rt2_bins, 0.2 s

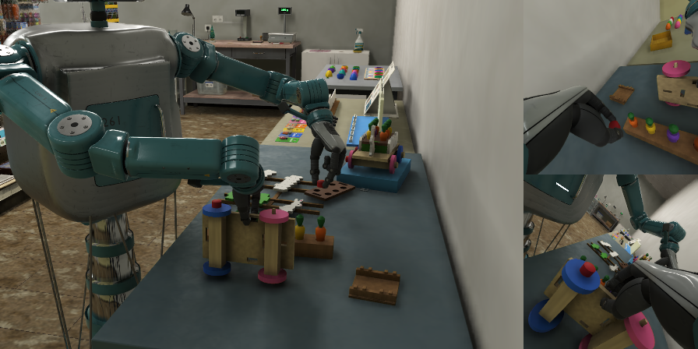R 477 39 975, -13 16 -98, -48 85 20, 5, tips 18 40 122, 24 61 125, 6 59 124. L 502 259 1006, -3 -31 -95, -99 12 -1, 6, tips 15 -32 125, 15 -62 126, 7 -44 67. Base. Camera 1151 -682 1403, -63 71 -32, 75 66 0

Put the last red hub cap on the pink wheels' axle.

0 128 128 128 128 128 128 255 128 128 128 128 128 128 128 128 128 134 92 135 128 127 89 255 128 128 128 128 128 128 128 128 128 128 128 128
